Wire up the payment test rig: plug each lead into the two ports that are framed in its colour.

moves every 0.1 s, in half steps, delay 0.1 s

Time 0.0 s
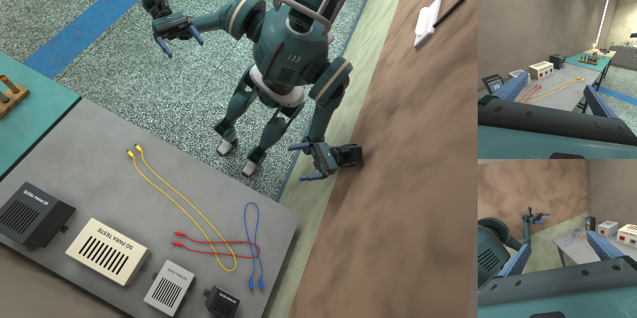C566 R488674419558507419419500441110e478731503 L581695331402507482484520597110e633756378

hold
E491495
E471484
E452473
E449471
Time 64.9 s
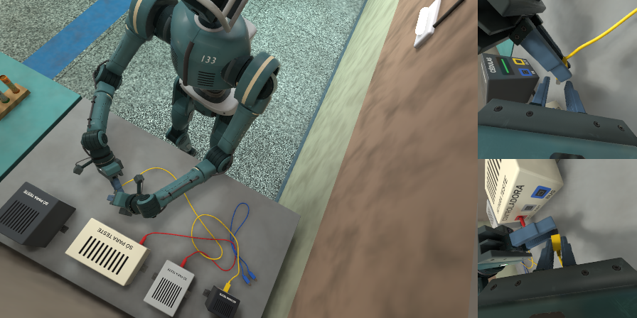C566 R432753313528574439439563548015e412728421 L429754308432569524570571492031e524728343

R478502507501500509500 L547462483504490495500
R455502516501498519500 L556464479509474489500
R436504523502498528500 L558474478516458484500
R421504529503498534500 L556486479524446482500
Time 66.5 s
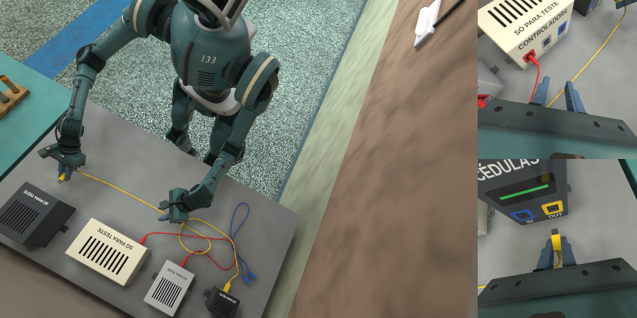C566 R377762326470577443411500547015e398719432 L473744293437576485482505598031e536742361

R495504489 L509500496505486504500
R498500494 L502498496501496502500
hold
hold
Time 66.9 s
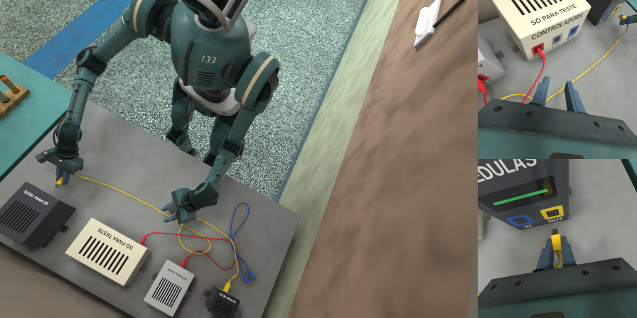C566 R376763324470577443411500546015e398719430 L475744293436575481472500596031e535742362

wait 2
R493496497
R489492491
R486494478
R484498470
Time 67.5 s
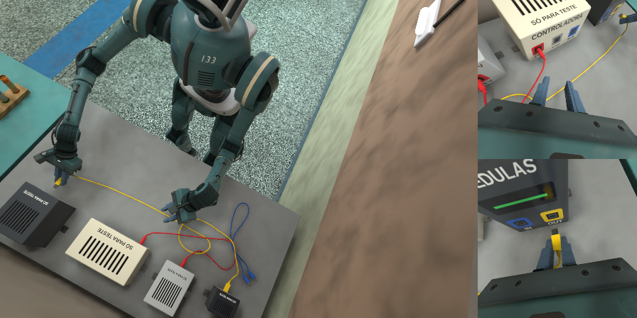C566 R375762323470577443411500546015e398718429 L475744293436575481472500596031e535742362

R488500475
R492498484
R493500490
R493500490
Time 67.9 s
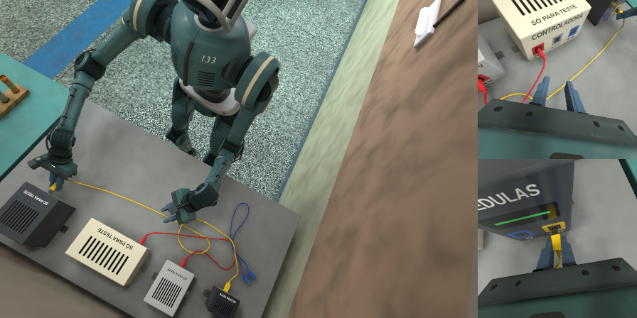C566 R372762318470577443411500546015e399717424 L475744292436575481472500596031e535742362

hold
hold
hold
R495500489
R489498481498500501500
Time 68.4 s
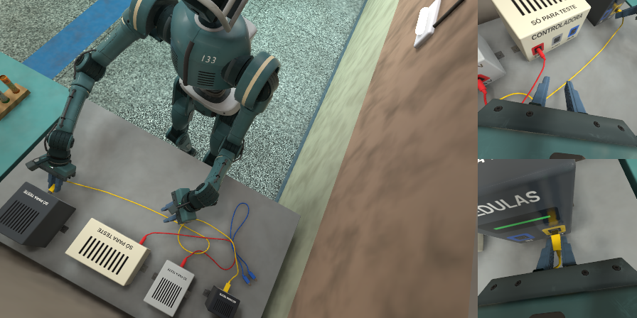C566 R371762317470577443411500546015e399716422 L475744293436575481472500596031e535742362

R489498476
R488498475497500502500
R488498479
R491498482
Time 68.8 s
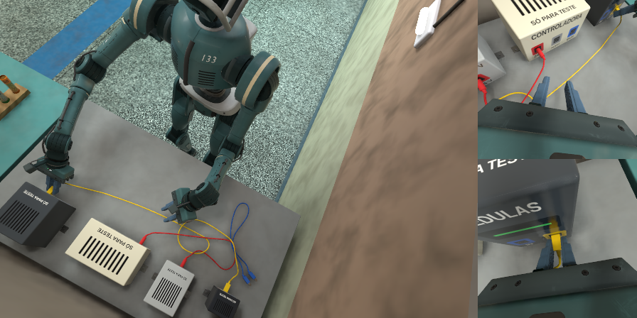C566 R370762315470577444411500547015e400715419 L475744293436575481472500596031e535742362

R494498492
R501498502498500501500
R502498503500500500500
hold
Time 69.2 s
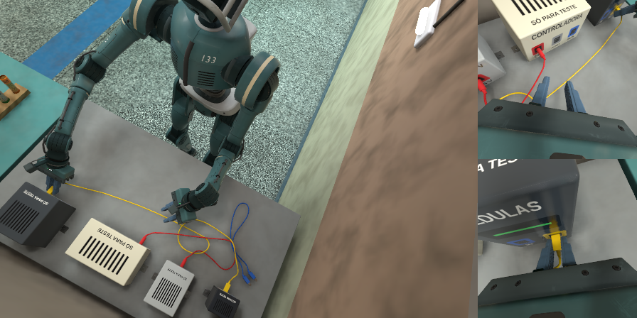C566 R370762315470577443411500547015e400715420 L475744292436575481472500596031e535742362

hold
hold
R501498502500500500510
R501498502500500500508
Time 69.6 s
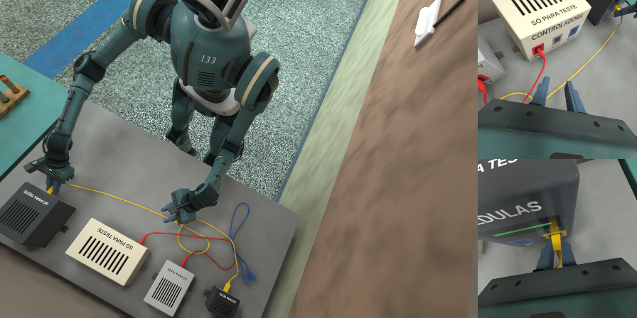C566 R370762315470577443411500547015e400715420 L475744292436575481472500596031e535742362

R501500502
hold
R501500502500500500508
R504490509
